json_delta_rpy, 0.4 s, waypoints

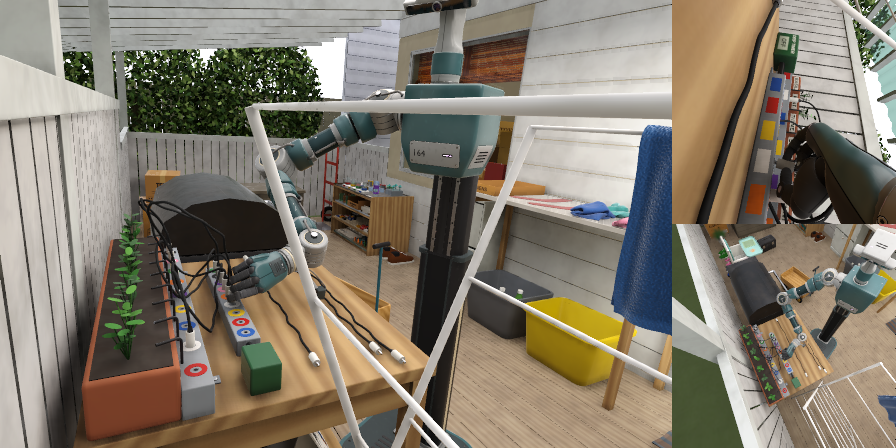R 572 -182 46, 63 -62 -47, 76 61 23, 0, tips 14 36 105, 18 59 108, 7 45 63, -10 43 56, -22 42 51. Base. Camera 1053 485 421, -76 -61 -25, -64 77 6

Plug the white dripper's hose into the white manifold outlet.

{"arm": {"position": {"x": -1.3, "y": 1.5, "z": -14.0}, "rotation": {"roll": 4.2, "pitch": -4.1, "yaw": -2.6}, "thumb": {"thumb_x": 8.3, "thumb_y": 26.9, "thumb_z": -19.5}, "index": {"index_x": 6.5, "index_y": -27.8, "index_z": -23.1}, "middle": {"middle_x": 0.0, "middle_y": -0.8, "middle_z": 0.6}, "ring": {"ring_x": -0.2, "ring_y": -0.7, "ring_z": 0.3}, "little": {"little_x": 0.5, "little_y": 0.0, "little_z": 0.3}}}
